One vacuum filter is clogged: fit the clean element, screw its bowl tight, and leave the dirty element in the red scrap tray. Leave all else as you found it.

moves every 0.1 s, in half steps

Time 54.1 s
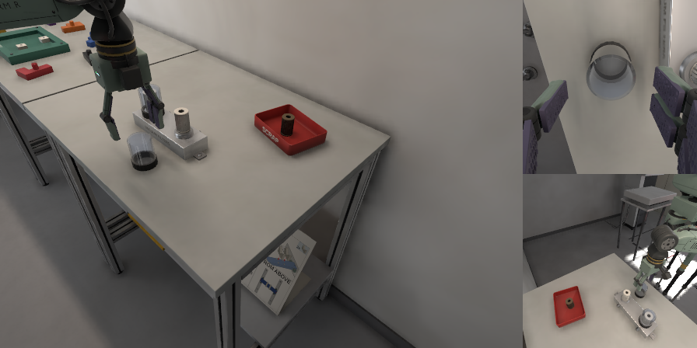C541 R440593385500600500575500566076e356544353

R501500502500390500500
R500500500499390498500
R500500500499392498500
R500500500500390500500e500502500
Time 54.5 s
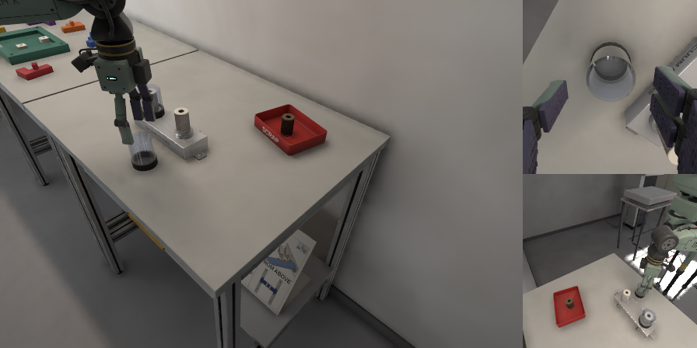C541 R440593385500600500498500600076e356540352

R500498500500390500500
R500500500500392500500e500510504
R500500500500390500500
R500500500500390500500e501504502
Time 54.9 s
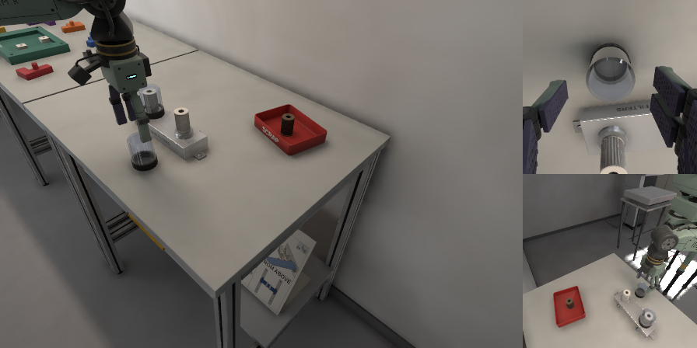C541 R440593385500600500428500570076e356541352

R500500500500398500500e501504502
R500500500500434500500
hold
R500500500500496500500
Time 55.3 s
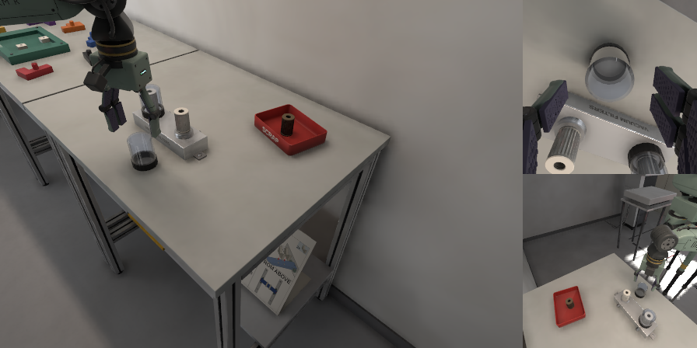C541 R440593385500600500404499527076e356541352

hold
R500502500500500500487
R501512502500492500500
R501522502500484500500
R501534502500474500500
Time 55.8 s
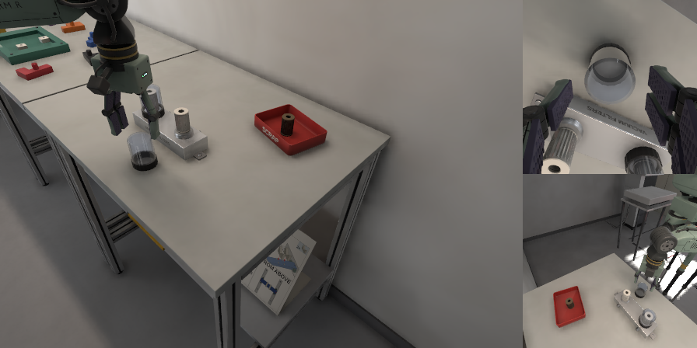C541 R440594385500600500403500523068e356542352

R500542500500468500500
R500546500499466498500
R500544500499466498500
R500538500500470500500e498504501
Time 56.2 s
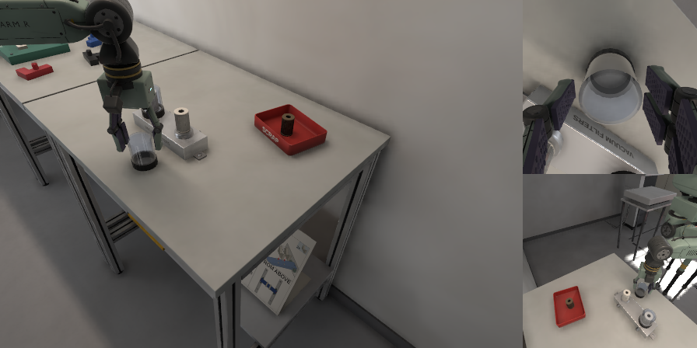C541 R440604386500600500400500498063e356544353

R499530498500478500500e500500500
R500516500502488499500
hold
hold
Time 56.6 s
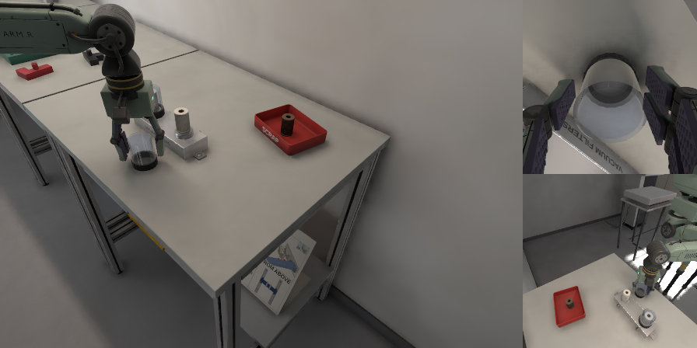C541 R440608385500600500401500488063e355544353

R500500500500500500481
hold
hold
hold
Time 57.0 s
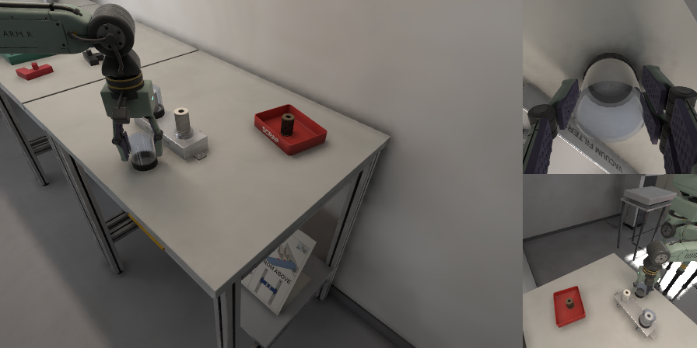C541 R440608385500600500401500488053e355544353

hold
hold
hold
R500500500500500500493
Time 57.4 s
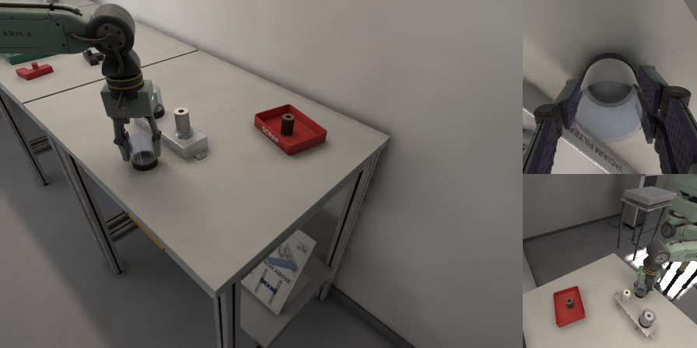C541 R440608385500600500401500488050e355544353

R500500500500500500504
hold
hold
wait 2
R500488500500492500500
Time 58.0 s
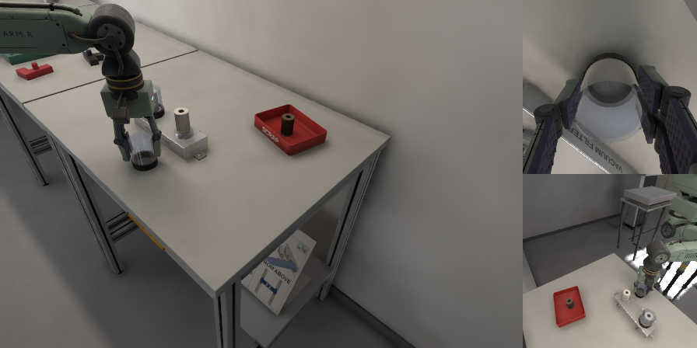C541 R440608385500600500401500487050e355544353

R500474500500484500500
R501458502500472500500e503500501
R502450503500466500500e505504504
R506446506498460501500e512484500
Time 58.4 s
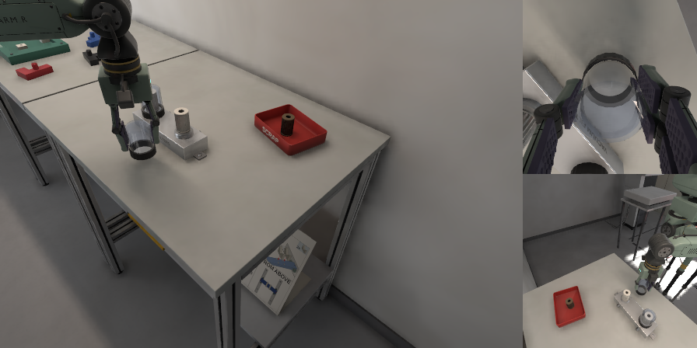C541 R440599386500600500405500467050e356544353

R510446508498460501500
R516446511500460500500e522476501
R518448515500460500500e525496510
R521450520500460500500e531496512
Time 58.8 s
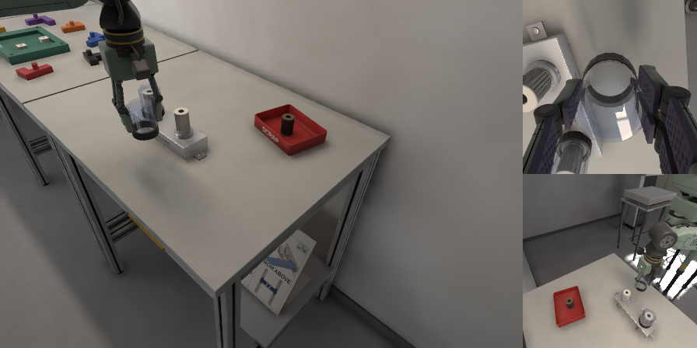C541 R443588388500600500419500441050e360540353

R524456523500460500500e534488510
R527458525500460500500e540496515
R531464528502460499500e544500518
R536472532503460501500
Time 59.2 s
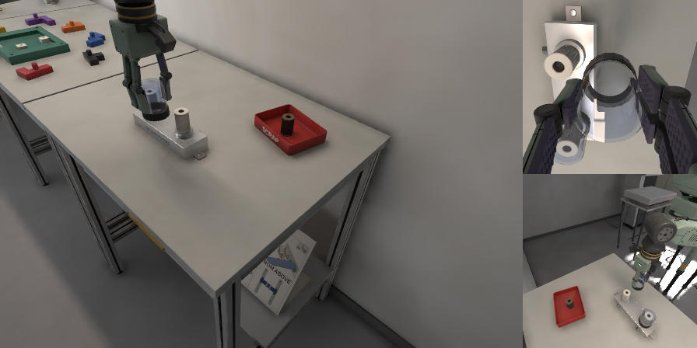C541 R449580394500600500439500421050e368539357

R537476534501460502500
R540482534500460500500
R540490534502462499500
R532504530502466499500
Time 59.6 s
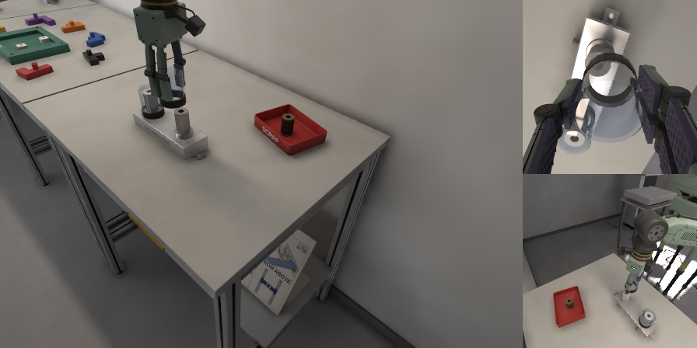C541 R457577401500600500463500407050e379537359

R521514520502474499500
R511514510502486499500
hold
R500500500500500500500
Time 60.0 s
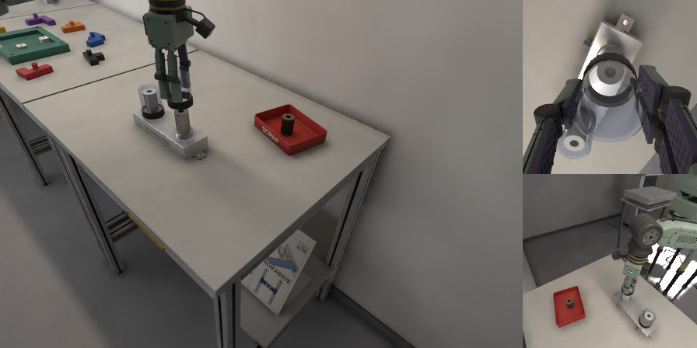C541 R459579403500600500472500404050e382537360

hold
hold
R500512500500492500500
R500526500500482500500
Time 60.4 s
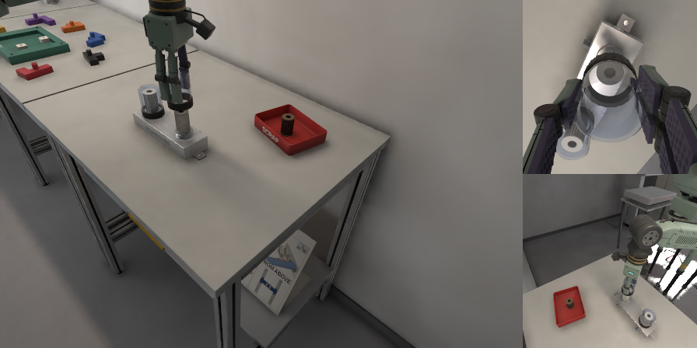C541 R459580403500600500476500403050e382538360

R500542500500474500500e491506501
R500550500500468500500
R500552500500466500500
R500552500500468500500
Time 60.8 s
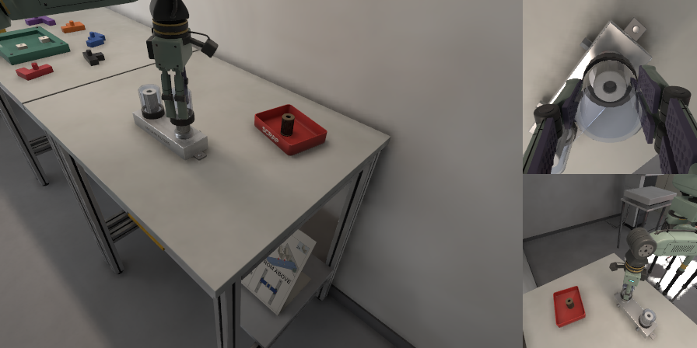C541 R459591403500600500498500400050e381540360

R500542500500478500500
R499528498500490500500
R500520500
R500518500
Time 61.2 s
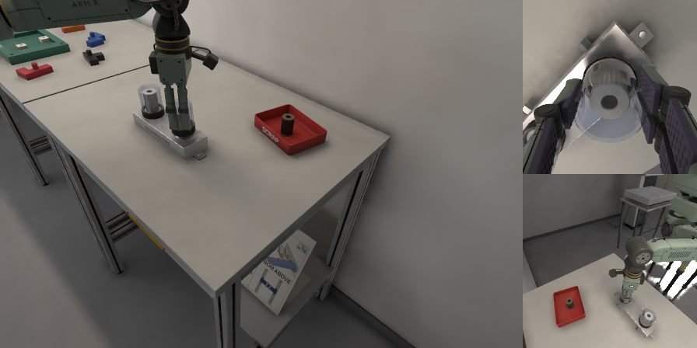C541 R459597403500600500505500400050e379543361

R500510500
hold
R500502500
hold
R500502500500504500500
R500502500500522500500e497500499
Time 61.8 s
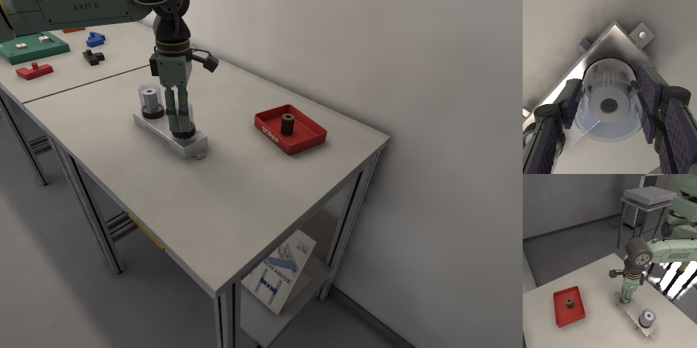C541 R459597403500600500504500400050e379544362

R500502500500546500500
R500502500500576500500
R500502500500596500500e499518506
R500502500500608500500
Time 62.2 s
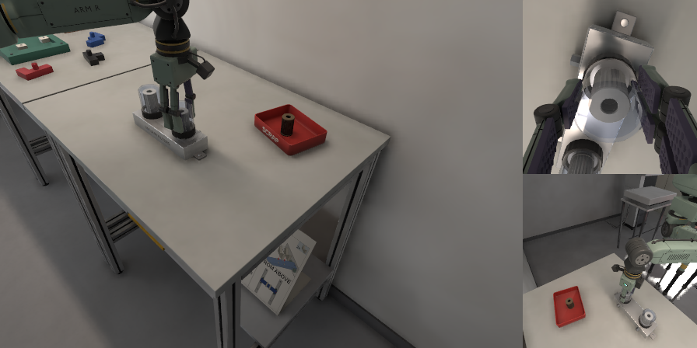C541 R459597403500600500450500414050e379546362

R500502500500612500500e499518506
R500502500500612500500
R500502500500608500500e500516504
R501502502500608500500
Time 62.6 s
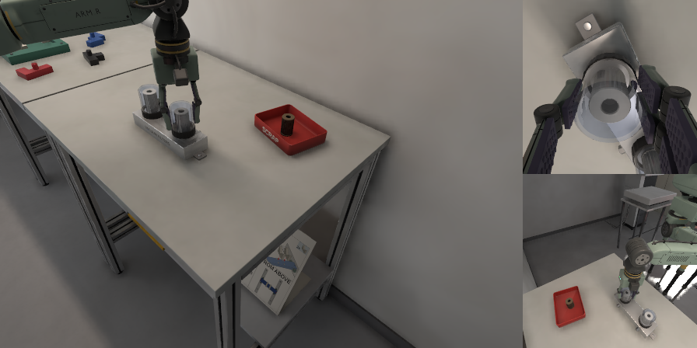C541 R459598403500600500403500474050e379550363

R501502502500610500500e500518504
R501502502500610500500
R500502500500610500500e499512503
R500502500500610500500
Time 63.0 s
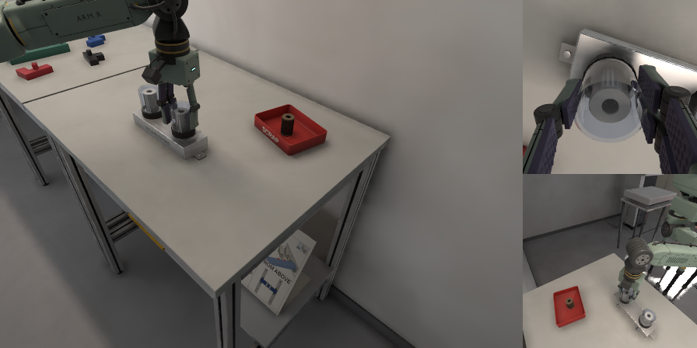C541 R459598403500600500413500549050e379553364

R501502502500612500500e502512503
R501502502500610500500
R501502502500610500500e501510502
R500502500500612500500
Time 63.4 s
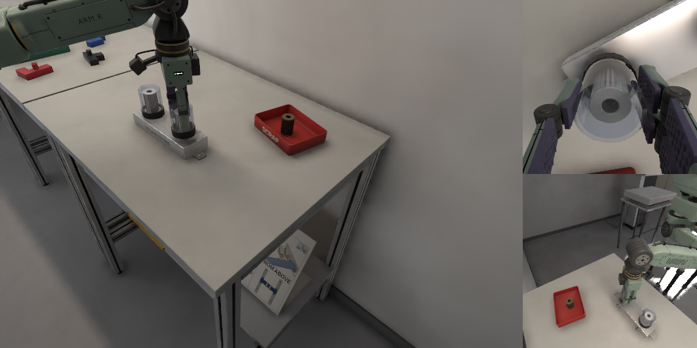C541 R459598403500600500474500596050e379556365

R500502500500608500500e501510502
R500502500500610500500e502488499
R500502500500610500500e498482497
R500502500500610500500
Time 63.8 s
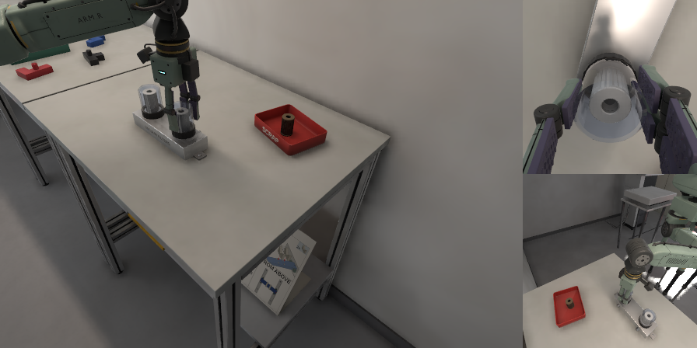C541 R459598403500600500549500587050e379555365

R500502500500610500500e501508502
R500502500500608500500
R500502500500612500500e501510502
R500502500500610500500e499494498
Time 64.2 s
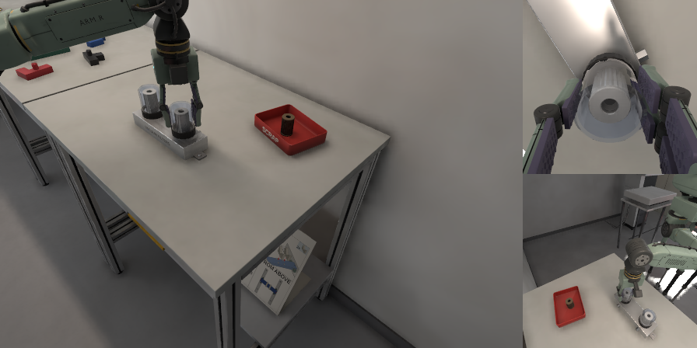C541 R459598403500600500596500528050e380557365

R500502500500608500500e498484497
R500502500500610500500e496492498
R500502500500610500500
R500502500500610500500e498512501
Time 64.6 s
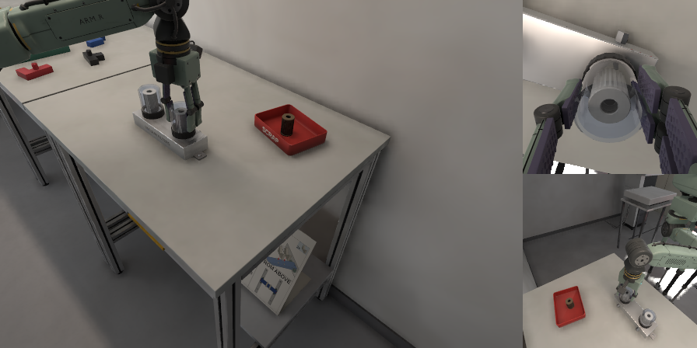C541 R459598403500600500588500453050e380556365

R500502500500602500500
R500502500500568500500
R500502500500526500500
hold
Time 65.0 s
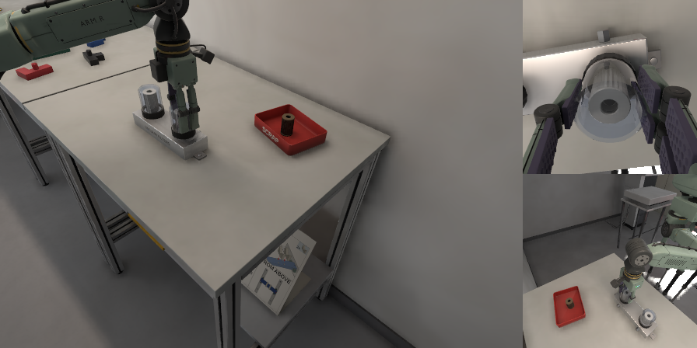C541 R459598403500600500563500422050e380557365

hold
R500502500500500500510
R500502500500500500508
hold
hold
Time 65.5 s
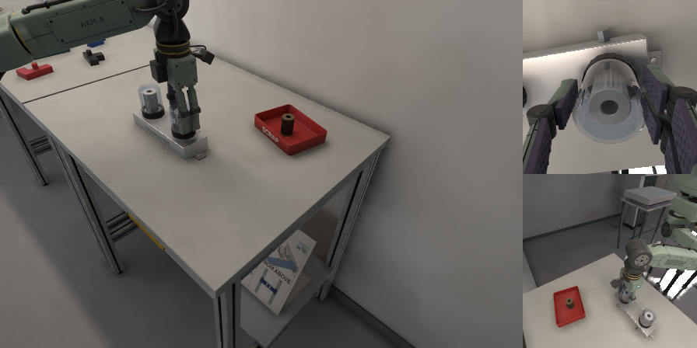C541 R459598403500600500563500422058e380558365

R500498500500492500500
R500498500500454500500e495488496
R500498500500412500500
R500500500500390500500e498484497
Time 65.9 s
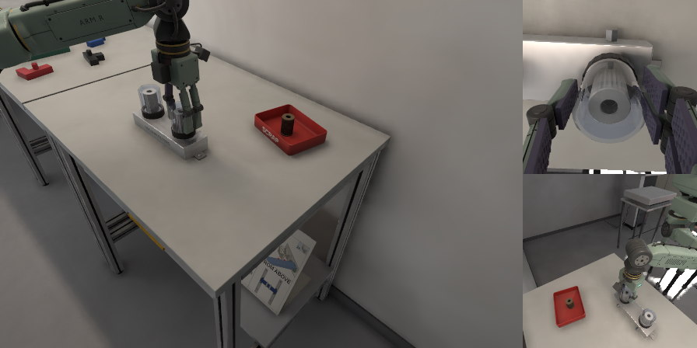C541 R459598403500600500578500437058e380556365

R500500500500386500500
R500498500500382500500e495486496
R500498500500384500500
R498498501500384500500e497484495
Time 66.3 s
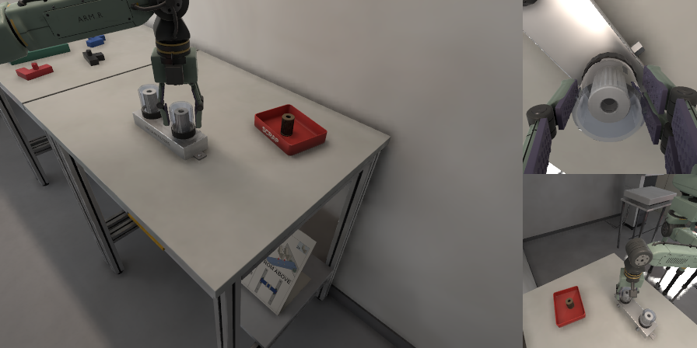C541 R459598403500600500597500524058e379553365

R500500500500386500500
R500500500500384500500e496480493
R500500500500384500500
R498500501500382500500e499478494
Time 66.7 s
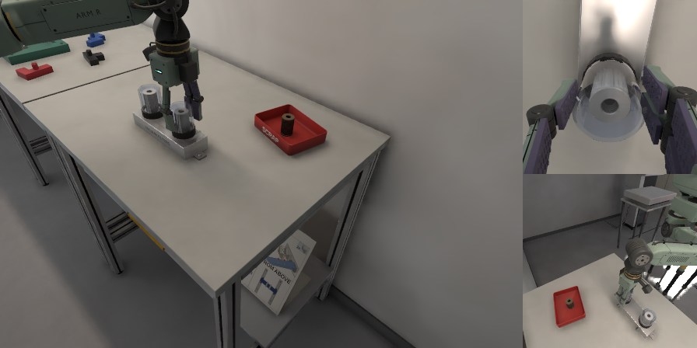C541 R459598403500600500549500587058e379550363

R500500500500384500500
R500498500500384500500e501478494
R502500499500384500500
R500500500500386500500e500478493
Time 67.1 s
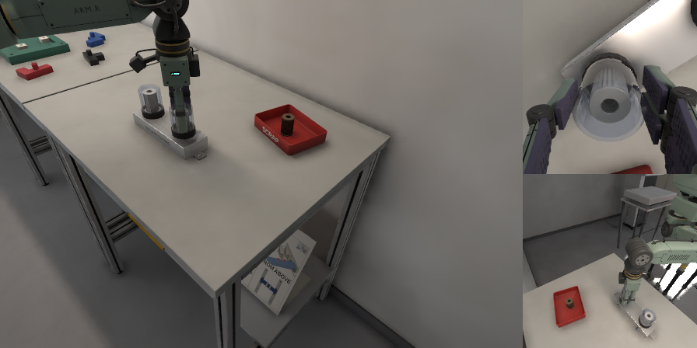C541 R459598403500600500468500595058e379546362

R500500500500384500500
R500500500500382500500e502476492
R500500500500386500500e499496498
R500500500500386500500
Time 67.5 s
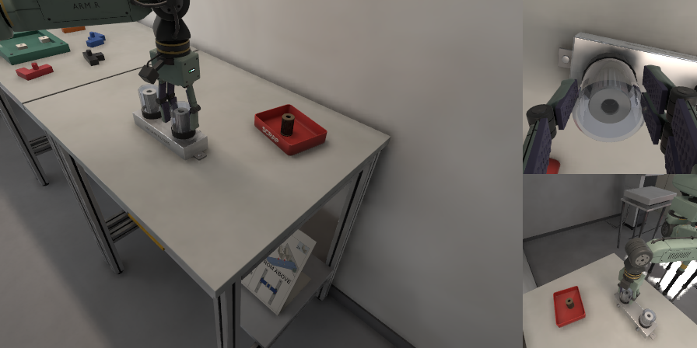C541 R459598403499600500409499542058e379542361

R500500500501382497500
R500500500502384499500e498504501
R500500500500390500500
R501500502500432500500
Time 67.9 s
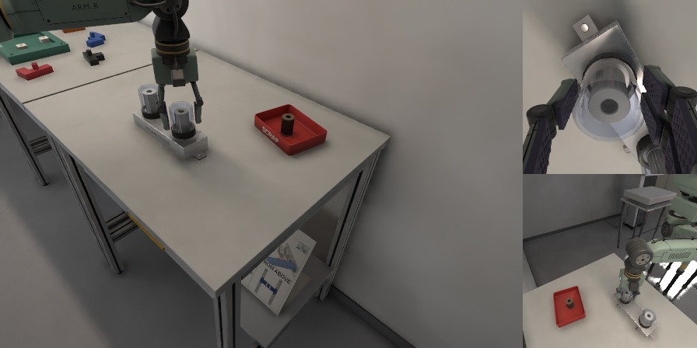C541 R459598403500600500407500462058e379543361

R500500500500472500500
hold
R500500500500500500488
hold
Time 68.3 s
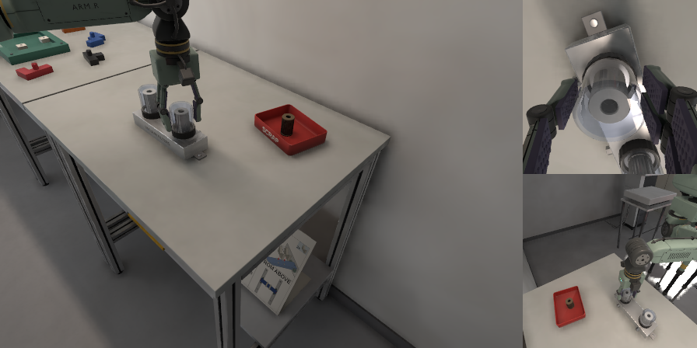C541 R459598403500600500413500451058e379543361

hold
hold
hold
hold
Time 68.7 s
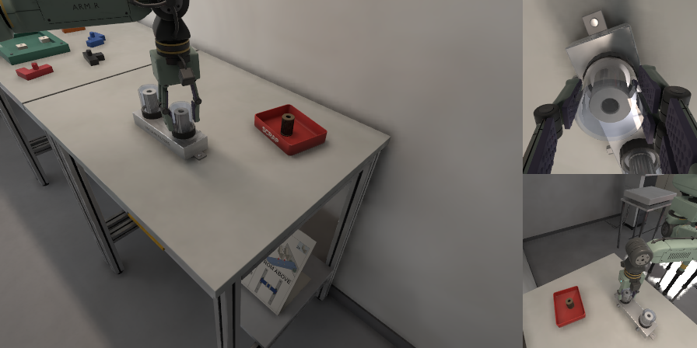C541 R459598403500600500413500451050e379543361

R500500500500508500500
R500500500500546500500
R500500500500588500500e499518506
R500500500500612500500
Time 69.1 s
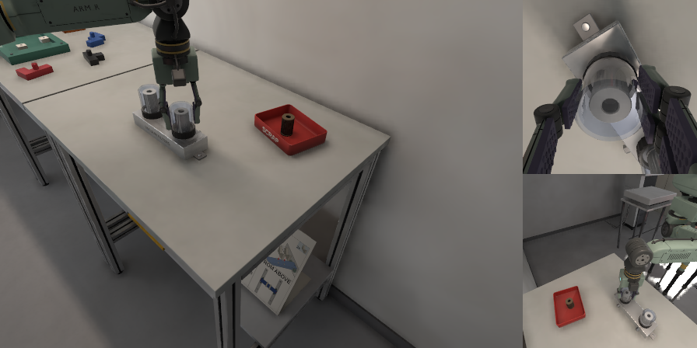C541 R459598403500600500402500480050e379545362

R500500500500620500500e500520507
R500500500500620500500
R500500500500618500500e501518506
R500500500500618500500
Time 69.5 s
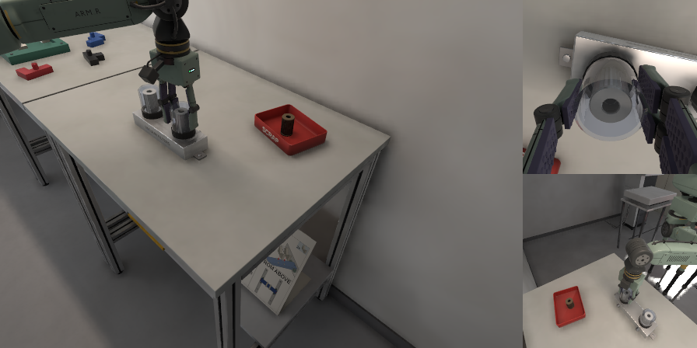C541 R459598403500600500414500550050e379549363

R498500501500618500500e500516504
R498500501500616500500
R498500501500618500500e503516505
R498500501500618500500e502512503
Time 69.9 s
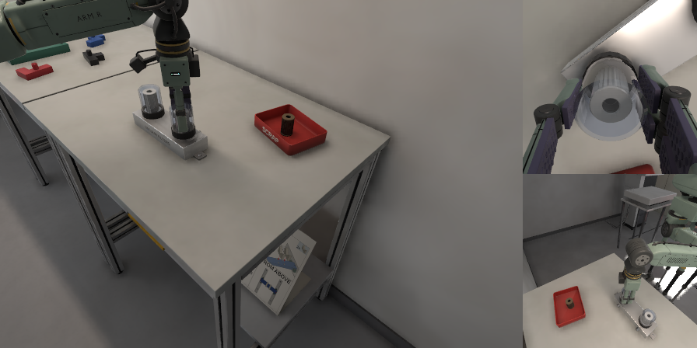C541 R459598403500600500479500598050e379553364

R498500501500618500500
R498500501500618500500e502512503
R499500503500618500500
R499500503502616499500e498510501
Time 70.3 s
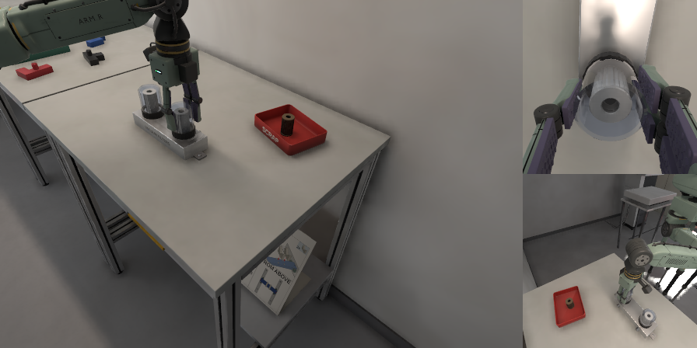C541 R459598403500600499559500581050e379556365

R499500503502618499500
R501500502502616499500e498486497
R501500502502616499500e498480497
R501500502502616499500
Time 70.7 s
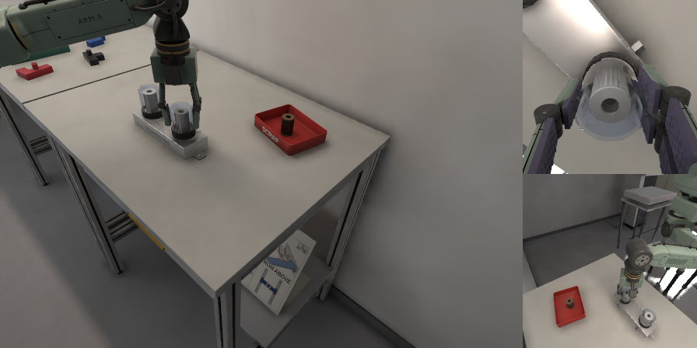C541 R459598403500600500600500501050e379555365

R501500502502618499500e502510503
R501500502500618500500
R501500502500610500500e500504500
R501500502500572500500
